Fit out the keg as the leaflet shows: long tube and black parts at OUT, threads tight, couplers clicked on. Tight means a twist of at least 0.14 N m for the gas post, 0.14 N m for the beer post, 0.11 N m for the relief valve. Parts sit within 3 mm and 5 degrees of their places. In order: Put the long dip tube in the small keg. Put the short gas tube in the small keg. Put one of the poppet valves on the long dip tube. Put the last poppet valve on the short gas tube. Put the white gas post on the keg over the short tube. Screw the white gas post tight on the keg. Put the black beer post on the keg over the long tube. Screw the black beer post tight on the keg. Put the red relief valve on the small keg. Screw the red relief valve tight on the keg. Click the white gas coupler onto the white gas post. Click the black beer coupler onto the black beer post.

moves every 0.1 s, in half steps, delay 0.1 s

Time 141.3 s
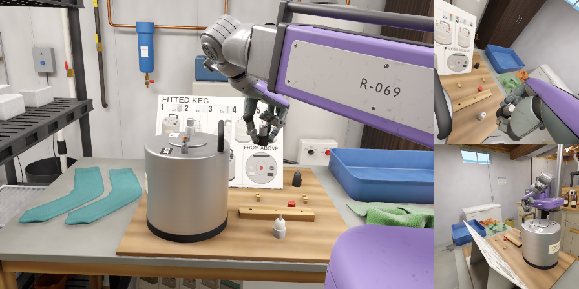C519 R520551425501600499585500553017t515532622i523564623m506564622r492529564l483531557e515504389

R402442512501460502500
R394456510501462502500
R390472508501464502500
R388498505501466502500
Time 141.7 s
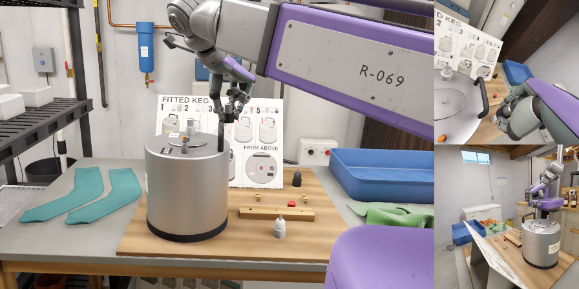C519 R500542427501600500569499573017t515532622i523564623m506564622r492529564l483531557e501497388

R394522500500470503500t500517494
R422540498500476503500
R452544498500482503500
R480530497
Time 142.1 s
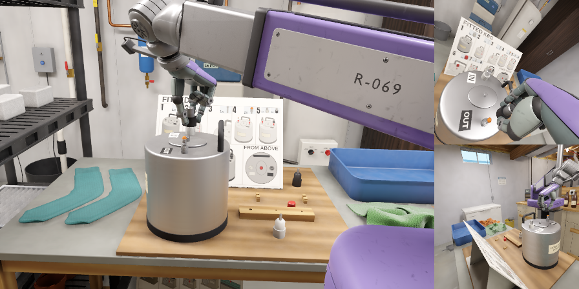C519 R483548428501600500556500583017t515532622i523564623m506564622r492529564l483531557e491502387

R494514499501496502500
hold
hold
hold
R501500494500500503500
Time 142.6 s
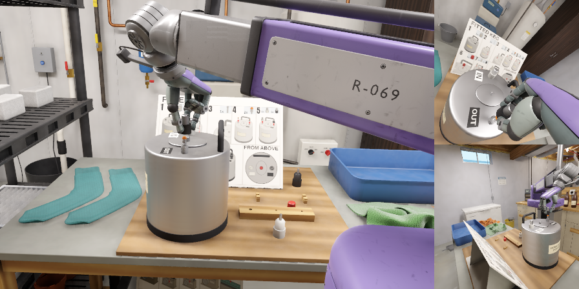C519 R482550427500600500554500584017t515532622i523564623m506564622r492529564l483531557e490503386

R500504493499500506500
hold
R500506497
R502512499
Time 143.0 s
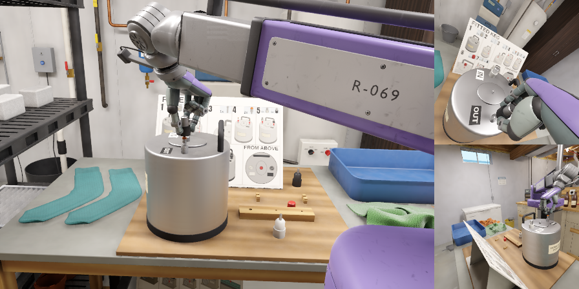C519 R482551427498600500554501584017t515532622i523564623m506564622r492529564l483531557e491504386

R502522499
R503528500
R503528500
R503526500500500497500
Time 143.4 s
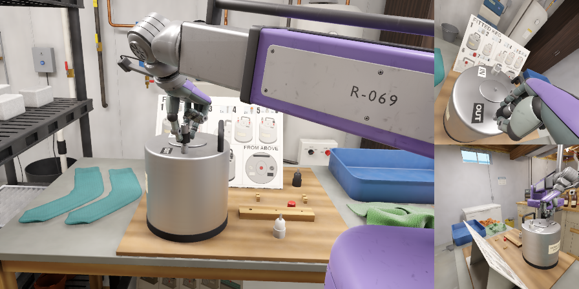C519 R482556427498600500554501584017t515532622i523564623m506564622r492529564l483531557e491508386

R503524500
R503516500500504497500
R503506500499512498500
R504500502499544498500
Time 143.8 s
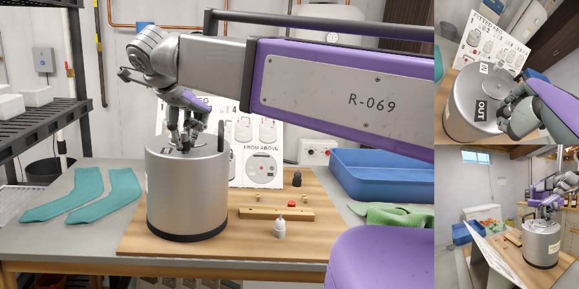C519 R482560427500600500557500582017t515532622i523564623m506564622r492529564l483531557e489511386

R504500502500580500500
R503500500500602500500
R504500499500598500500
R504500499499566498500
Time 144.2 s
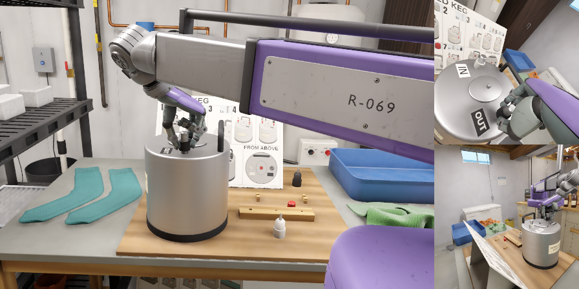C519 R482560427499600500593501538017t515532622i523564623m506564622r492529564l483531557e478511397

hold
hold
hold
Rt500509497i499496499m500496499r500500499
Rt500501500i500501500m500501500r500500499
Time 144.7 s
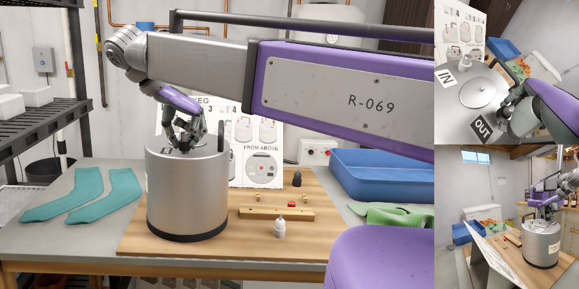C519 R482560427500600500597500526018t514531622i523564623m506564622r492529564l483531557e476511400

R504500499500492500500t500499500r499500500
R504498499500476500500i500501500m500501500r499500500
R503498498500442500500t500500499i500501500m500501500r500500499
R502498499500408500500i500502500m500502500r500500499
R503498498500388500500t500498500i500503500m500503500
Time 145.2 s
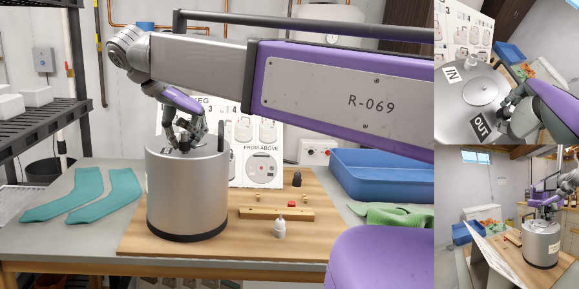C519 R482560427500600499587500549022t515529622i523565623m506566622r492529565l483531557e482511393

R503498498501380502500i500501500m500501500
R503498498501382502500t500498500
R502496499501382502500t500498500i500501500r500500503l500500502
R502496499501382502500m500501500r500499506l500499506
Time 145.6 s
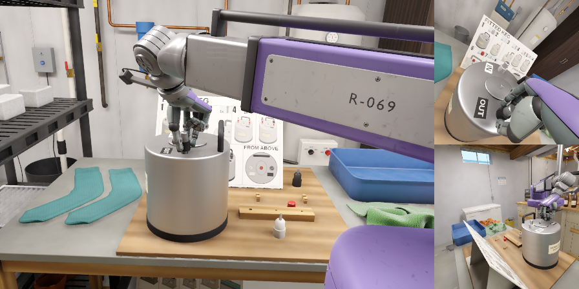C519 R482560427501600499525501597026t514527622i523567623m506567622r492529565l483531557e501511383

R503496500502382503500r499501509l500500509
R503496500501382504500m501502501l500500507
R503496500501382504500l500502507
R503496500500382503500i500501500r500501503l500502505
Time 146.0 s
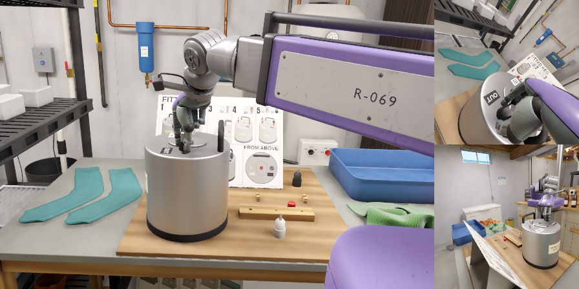C519 R482560427502600499448502585028t514526622i523568623m506569623r491530574l482531565e518511388

R504496502500382503500r500501503
R502496503500382503500r500501502
R501496502498382504500l500500502
R500496500498380504500
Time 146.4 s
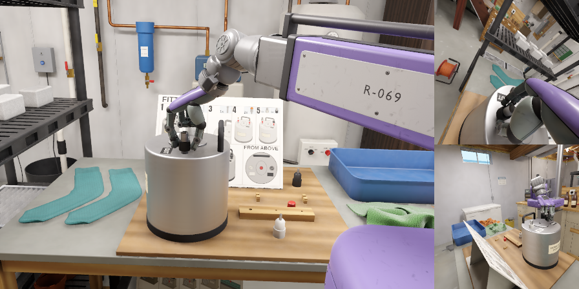C519 R482560427502600501402502522029t514526622i523569623m507569623r491531578l482532569e523511406

R503496500497390502500
R503496500498428501500
hold
hold
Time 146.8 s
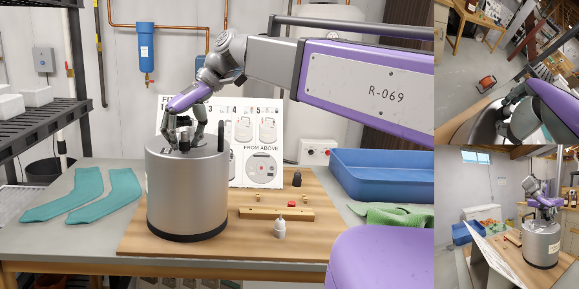C519 R482560427500600501408501462029t514526622i524569623m507569623r491531578l482532570e520511419

hold
hold
Rt501504500i500499501m500496500
Rt501506500i500497501m500494500
Ri500495500m500494500
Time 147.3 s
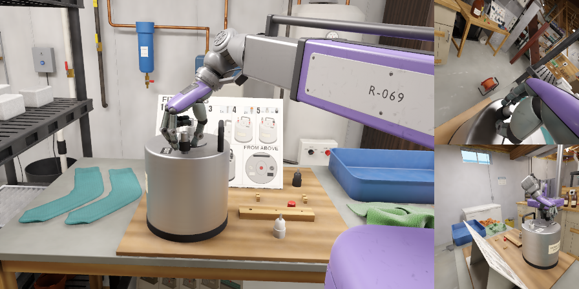C519 R482560427500600500408501462025t515528622i524569623m507567623r491531578l482532570e520511419

R502498499500502500500t500500499i500493499m500494500
R502498499500504500500t500499500i500492499m500499500
R502498499500506500500t500502500i500498500m500498499
R504498499500518500500t501510498i499497500m499495498r500500498l501500499
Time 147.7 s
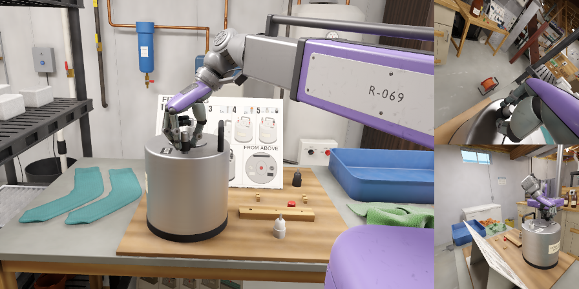C519 R482560427501600500407501463020t515528622i524563623m507563624r491531578l482532570e520511419

R504498499500536500500t502515495i499495499m499492497r500499496l501499496
R502498499500568500500i499494499l502499496
R502498499500596500500t502514495i499493498r500499496l502499496
R503498498501612502500t502515495i499492498m500492497r500499496l502500496
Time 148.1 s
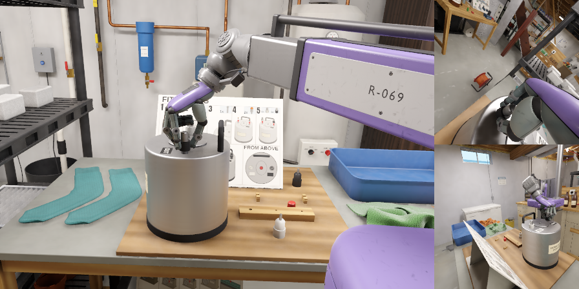C519 R482560427501600499400501495017t515530622i524563623m506562623r491530575l483531566e523511409

R503498498503614500500t502517494i498491498m500491496r500499496l501499496
R500498497503614500500t502518494m500490496r500499496l501499496
R500498497503614500500r500499496l500500497
R502498499503616500500r500499496l500500498
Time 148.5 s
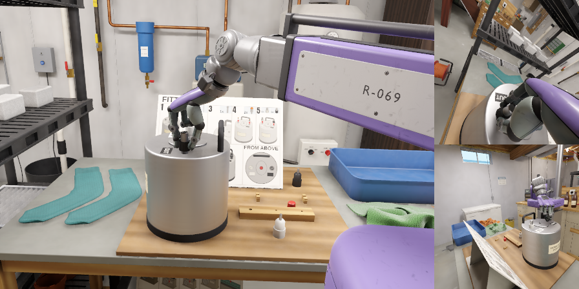C519 R482560427500600499425501566017t515531622i523562623m506562623r492529571l484530561e520512390

R502498499502616499500r500499496l500500498
R502496499502614499500r500499496l500501498
R502496499502616499500
R502498499500616497500r500500497l500501499
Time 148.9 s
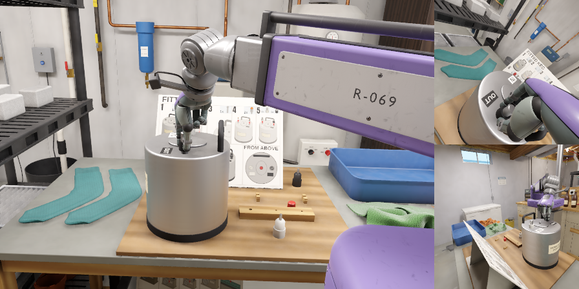C519 R482560427499600499493501600017t514531622i523562623m506562623r492528567l483531557e505511383

R502498499500616497500
R502496499500614497500
R500496500500616497500t503518493r500501498
R500498500499616498500
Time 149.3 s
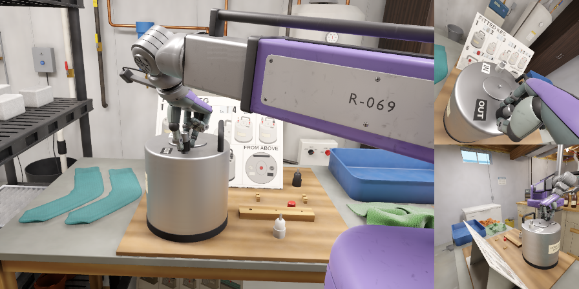C519 R482560427499600500565501576017t514530622i523562623m506562623r492528565l483531556e486511389

R500496500498610497500
R502496499498572497500
hold
hold
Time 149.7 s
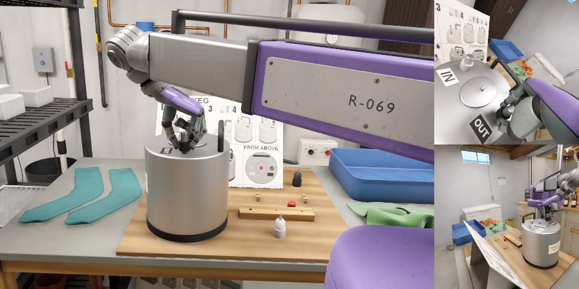C519 R482560427500600500597500525017t514531622i523562623m506562623r492529565l483531556e476511400

hold
Rt503513496i499494499m500493497r500500498
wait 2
Rm499493497
hold
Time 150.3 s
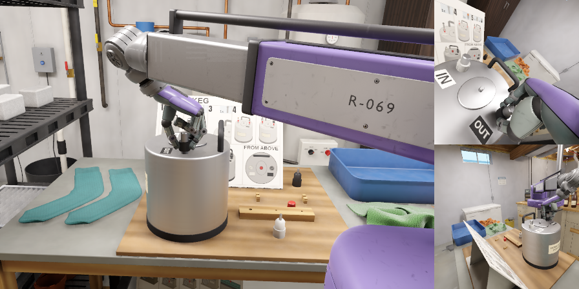C519 R482560427500600500597500524017t515530622i523562623m507562623r492529564l483531556e476511401

hold
Rt501507498i500497499m500497498r500500499
Rt500499500i501500500m501500500r500500501
R502496499500492500500i500501500m501501500r499500500
R502496499500476500500r500500499
R502498499501442502500t500499500i499501500m500501500r500500499
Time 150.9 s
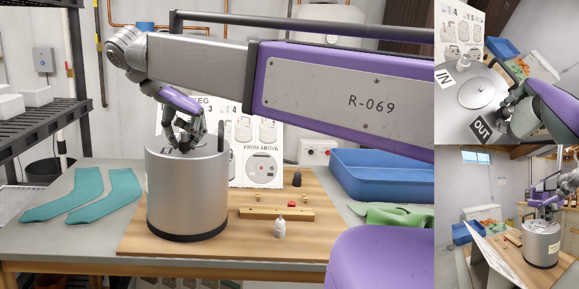C519 R482560427500600500596500528021t515528622i524564623m507564623r492529565l483531556e477511399

R502498499501408502500i499501500
R502498499500386500500t500495500i500505500m500505500r500500501
R502498499500382500500t500496500i500506500m499506500r500500504l500500502
R504498499501382502500t500498500i500504500m500504500r499502509l499501507
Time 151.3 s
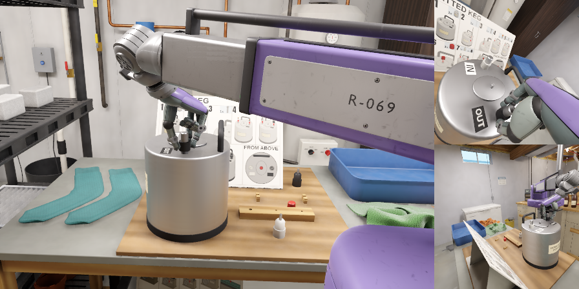C519 R482560427501600499562500578027t515526622i523567623m507568623r492528566l483531557e490511387

R504498499501382502500t500501500m500500499l499500507
R503498498501382502500i500499499r499502507l500500510
R502498499500382503500r500501505l500501508
R503496500501382504500r500501503l500501502
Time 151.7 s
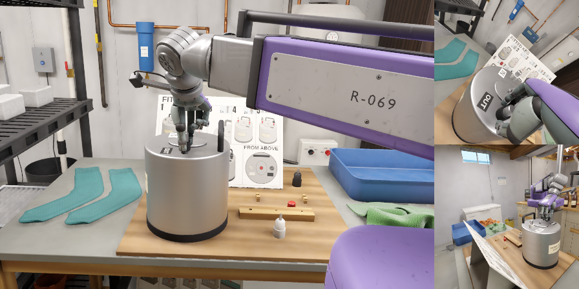C519 R482560427502600499487501599029t515525622i523569623m506569623r491531576l482531567e509511384

R503496500501382504500l500501502
R503496500501382504500l500500502
R503498500500380503500
R504496502500380503500
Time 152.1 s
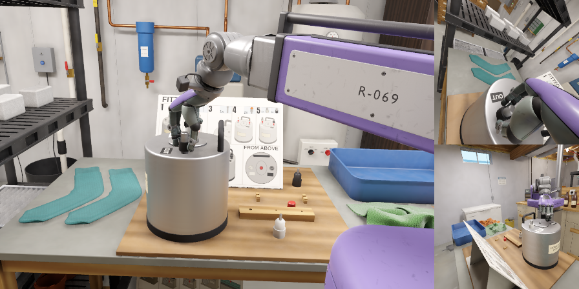C519 R482560427502600500420501560028t515526622i523569623m506569623r491532578l482532569e522511395

R503496500498382504500
R503496500497382502500
R501498502497388502500
R501496502497426502500
